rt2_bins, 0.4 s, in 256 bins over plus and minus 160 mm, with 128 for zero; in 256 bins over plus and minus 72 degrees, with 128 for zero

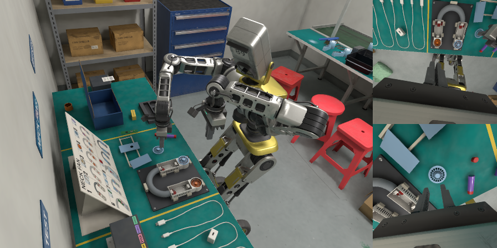R 443 6 72, -1 0 -100, -26 -97 0, 28. L 328 258 332, 0 0 -100, 0 -100 0, 4. Base. Camera 653 898 983, -26 -71 -65, -96 28 8

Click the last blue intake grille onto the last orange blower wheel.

0 136 117 117 128 128 128 189 128 128 128 128 128 128 239 128 128 128
